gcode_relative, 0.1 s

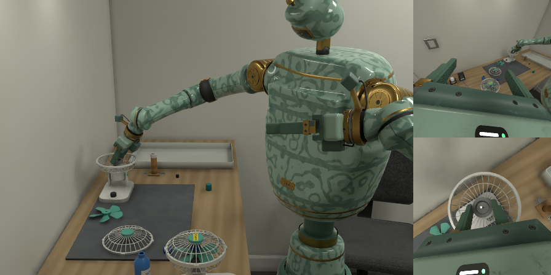R 420 -650 939, 32 -46 -83, -82 -57 0, 41. L 434 286 1307, 46 -87 -17, -88 -41 -24, 110. Camera 1042 944 1579, -51 -80 -31, -84 54 0

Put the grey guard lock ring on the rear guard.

T1 G91 G1 X-0.4 Y-0.1 Z-3.0 A0.0 B0.0 C0.0 S31.5
